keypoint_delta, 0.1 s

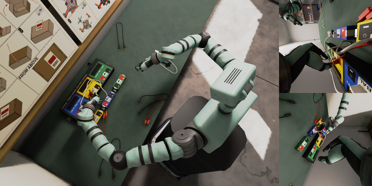R 83 1120 615, -47 77 44, -68 0 -73, 10, tips 12 23 105, 13 56 106, 6 36 62. L -185 1239 463, -41 67 62, -75 13 -65, 8, tips 13 -25 104, 13 -54 105, 6 -36 61. Base. Camera 1333, 7 93 37, 100 -8 0

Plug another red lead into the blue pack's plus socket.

R500500500503501504497501497t499500501i500500500m500500500 L503492495498500498505499504t500500500i500501500m500500501 B500500500
